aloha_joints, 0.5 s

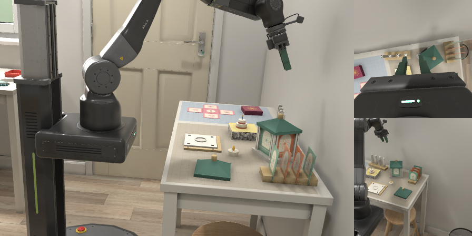R joints -22 40 63 -17 60 33, 711 134 306, 39 -11 -91, -11 -99 8, 31. Torso joints 436. Base. Camera 377 -1236 517, -4 95 -30, 100 6 6
[-0.382, 0.695, 1.091, -0.295, 1.041, 0.581, 0.28, 0.436, 0.000, 0.000, 0.000]

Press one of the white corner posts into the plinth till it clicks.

[-0.416, 0.693, 1.055, -0.248, 1.023, 0.612, 0.28, 0.436, 0.000, 0.000, 0.000]
